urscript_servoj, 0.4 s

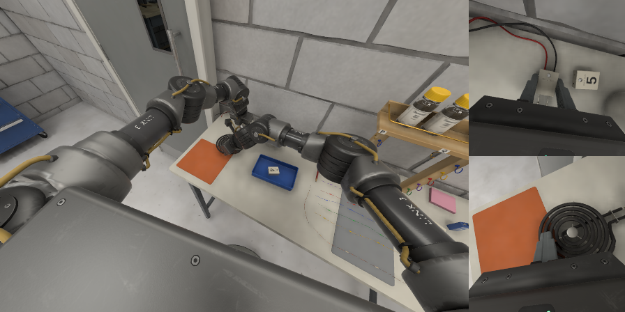R joints 73 -11 -96 61 -40 -12 -95, 556 229 887, 22 59 -78, 93 -37 -1, 0. L joints 83 8 -112 37 -51 5 -65, 756 187 867, 35 -6 -93, -19 -98 0, 35. Torso joints 774. Base. Camera 118 23 1461, 57 19 -80, 32 -95 0
servoj([1.2826, -0.1975, -1.6695, 1.0727, -0.7015, -0.2131, -1.6503]) # right
rq_move(255) # right
servoj([1.4483, 0.1317, -1.9511, 0.6514, -0.8910, 0.0815, -1.1287]) # left
rq_move(175) # left
set_torso([0.774])
set_base([0.000, 0.000, 0.0000])

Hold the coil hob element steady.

servoj([1.2779, -0.2056, -1.6776, 1.0517, -0.7046, -0.2082, -1.6560]) # right
servoj([1.4515, 0.1533, -1.9408, 0.6976, -0.8933, 0.0577, -1.1166]) # left
rq_move(198) # left
set_base([0.000, 0.000, -0.0001])
